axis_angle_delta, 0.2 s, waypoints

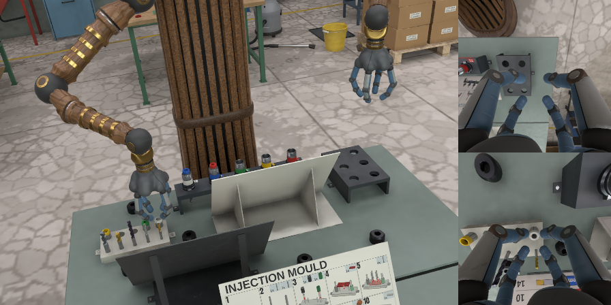R 522 -330 912, 0 1 -100, 76 65 1, 39, tips 0 -30 179, 29 0 179, 0 29 179, -30 0 178. L 397 520 1128, 0 0 -100, -71 71 0, 58, tips 0 39 179, 39 0 179, 0 -38 179, -39 0 178. Base. Camera 1788 -272 1884, -84 14 -53, 23 97 -10

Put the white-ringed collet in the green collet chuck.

right position: 0.0 0.0 -1.9; gripper: 3.3; thumb: 0.0 0.4 -0.2; index: -0.6 0.0 -0.2; middle: 0.0 -0.5 -0.2; ring: 0.5 0.0 -0.2
left position: 0.0 0.0 0.0; gripper: 5.7; thumb: 0.0 0.0 -0.1; index: 0.0 0.0 0.0; middle: 0.0 0.0 0.0; ring: 0.1 0.0 0.0
